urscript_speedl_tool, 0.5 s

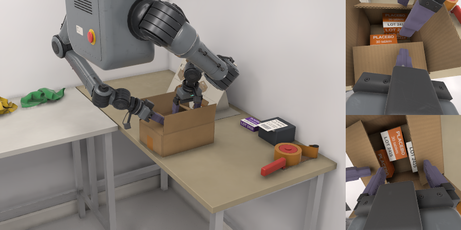R 59 820 1854, -12 96 25, 88 -1 47, 94. L -37 842 1814, 79 57 25, 30 0 -95, 0. Base. Camera 972, 0 41 91, 100 -1 0

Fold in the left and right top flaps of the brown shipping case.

speedl(in_tool([-0.019, -0.020, 0.070, 0.00, 0.00, 0.00]), a=5) # right
rq_move(0) # right
speedl(in_tool([-0.017, -0.002, 0.015, 0.00, 0.00, 0.00]), a=5) # left
rq_move(249) # left
set_base([0.000, 0.000, 0.000])
